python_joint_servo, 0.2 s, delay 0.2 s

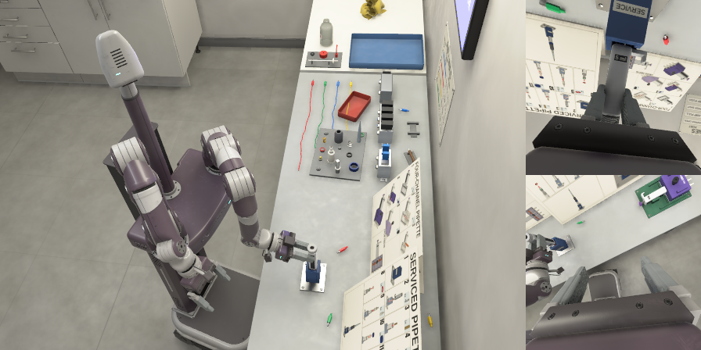R joints 39 -14 11 141 40 28 110, 307 -303 364, 43 4 -90, -2 -100 -5, 94. L joints -45 57 17 112 58 -70 5, 474 26 171, 89 24 -39, -26 96 0, 31. Torso joints 789. Base. Camera 842 -804 1707, -34 55 -76, 90 42 -10
right.servo_j([0.676, -0.248, 0.199, 2.467, 0.694, 0.487, 1.912])
right.gripper.move(0.094)
left.servo_j([-0.787, 0.988, 0.293, 1.950, 1.021, -1.217, 0.086])
left.gripper.move(0.031)
torso.move(0.789)
base.move(0.000, 0.000, 0.000)

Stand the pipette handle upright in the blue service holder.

right.servo_j([0.665, -0.238, 0.196, 2.460, 0.686, 0.484, 1.929])
left.servo_j([-0.778, 1.054, 0.303, 1.893, 1.004, -1.217, 0.104])
left.gripper.move(0.000)
torso.move(0.788)
